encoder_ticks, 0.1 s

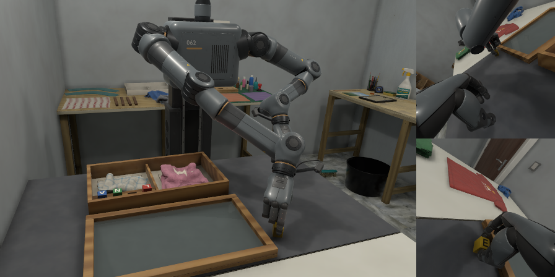R joints 67 -9 -86 24 36 -73 109, 683 18 32, 5 -7 -100, 71 -70 8, 10, tips 16 28 123, 25 64 125, 6 44 67, -13 40 59. L joints 3 72 -53 137 3 -57 79, 407 180 76, 0 -10 -100, -100 5 0, 33, tips 17 -22 124, 26 -71 124, 6 -71 125, -15 -71 121. Torso joints 714. Base. Camera 1271 -413 541, -88 33 -36, 34 94 4
2811,1942,1069,2316,2460,1220,3289,10,16,28,123,25,64,125,6,44,67,-13,40,59,2082,2862,1449,3605,2085,1404,2947,33,17,-22,124,26,-71,124,6,-71,125,-15,-71,121,714,0,0,2048

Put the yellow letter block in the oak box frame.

2801,2047,1134,2511,2393,1130,3303,0,17,37,121,24,55,122,6,44,65,-13,41,58,2082,2863,1449,3606,2084,1404,2948,33,17,-21,124,26,-71,125,6,-71,124,-14,-72,121,714,0,0,2048
